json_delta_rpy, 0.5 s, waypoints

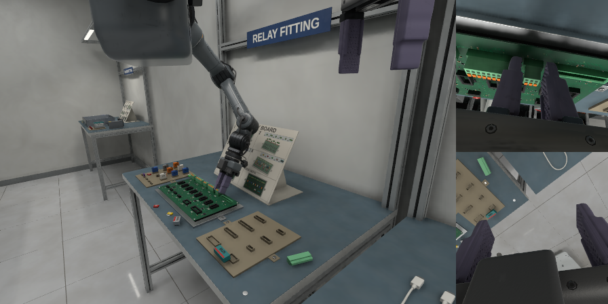R 329 -360 462, 0 0 -100, 0 -100 0, 94. L 159 208 38, -44 -24 -87, 47 -88 0, 24. Base. Camera 94 -671 443, 11 95 -28, 99 -13 -4

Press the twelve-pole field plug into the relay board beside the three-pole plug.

{"right": {"position": {"x": 0.0, "y": -0.1, "z": -0.1}}, "left": {"position": {"x": 12.7, "y": -3.3, "z": 23.7}, "rotation": {"roll": -1.6, "pitch": -1.0, "yaw": -1.5}}, "base": {"forward": 0.1, "left": 0.0, "turn_left": 0.0}}
